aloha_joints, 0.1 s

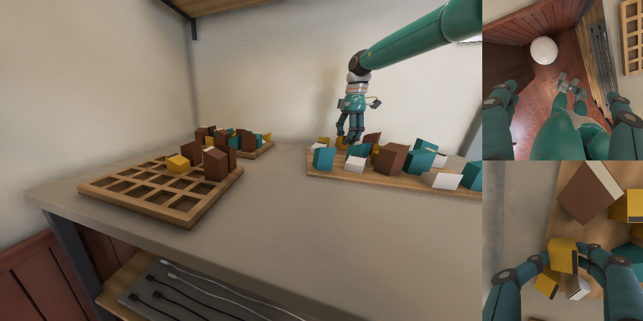R joints 91 84 -80 46 -73 81 11, 531 -620 856, 1 0 -100, -88 47 0, 33, tips 0 -26 145, 12 25 147, -12 25 147. L joints 125 91 -59 136 -51 100 11, 300 220 1074, 1 0 -100, 38 -93 0, 126, tips 0 75 145, 12 -74 147, -12 -74 147. Torso joints 408. Base. Head -26 20. Camera 183 -41 978, 85 -41 -34, -44 -90 0
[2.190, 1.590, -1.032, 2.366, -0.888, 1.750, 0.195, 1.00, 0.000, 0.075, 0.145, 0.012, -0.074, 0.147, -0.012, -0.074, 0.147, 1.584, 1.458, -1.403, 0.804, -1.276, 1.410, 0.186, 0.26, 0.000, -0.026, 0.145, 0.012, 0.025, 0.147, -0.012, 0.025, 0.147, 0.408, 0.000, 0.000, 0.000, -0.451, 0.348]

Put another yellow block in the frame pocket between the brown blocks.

[2.190, 1.590, -1.032, 2.366, -0.889, 1.750, 0.195, 1.00, 0.000, 0.075, 0.145, 0.012, -0.074, 0.147, -0.012, -0.074, 0.147, 1.655, 1.487, -1.393, 0.818, -1.307, 1.487, 0.189, 0.15, 0.000, -0.016, 0.142, 0.012, 0.015, 0.145, -0.012, 0.018, 0.145, 0.409, 0.000, 0.000, 0.000, -0.451, 0.348]
